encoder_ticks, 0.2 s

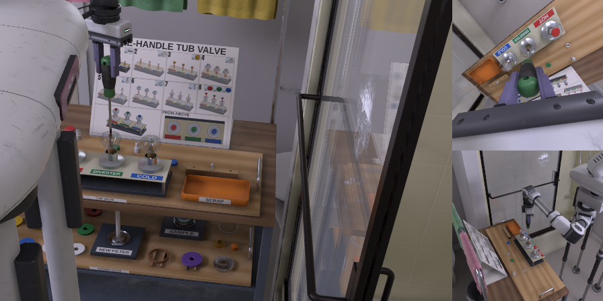R joints -31 108 64 111 62 106 122, 584 -196 1167, -1 0 -100, 51 86 0, 31. Torso joints 670. Base. Camera -644 -339 1700, 85 -10 -52, -8 -99 7
1696,3281,2781,3315,2755,3249,3436,31,670,0,0,2048

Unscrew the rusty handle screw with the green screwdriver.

1702,3267,2774,3317,2764,3263,3622,21,671,0,0,2048
